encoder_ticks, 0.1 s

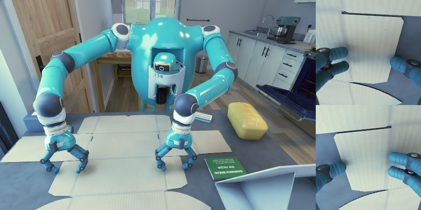R joints 60 61 -49 69 78 -71 -71, 586 -384 10, 21 9 -97, 1 100 10, 59, tips 0 -40 134, 12 36 135, -12 36 135. L joints 83 16 -64 54 65 -74 -38, 596 -29 11, 20 -11 -97, 3 99 -11, 58, tips 0 39 135, 12 -36 136, -12 -36 136. Torso joints 474. Base. Camera 988 -137 498, -86 10 -50, 9 100 4
2734,2739,1490,2834,2935,1237,1235,59,0,-40,134,12,36,135,-12,36,135,2989,2230,1321,2660,2791,1205,1616,58,0,39,135,12,-36,136,-12,-36,136,474,0,0,2048

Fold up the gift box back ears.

2736,2732,1490,2835,2936,1237,1239,46,0,-34,133,12,36,135,-12,36,135,2993,2217,1324,2645,2793,1212,1613,46,0,36,136,12,-36,136,-12,-36,136,473,0,0,2048
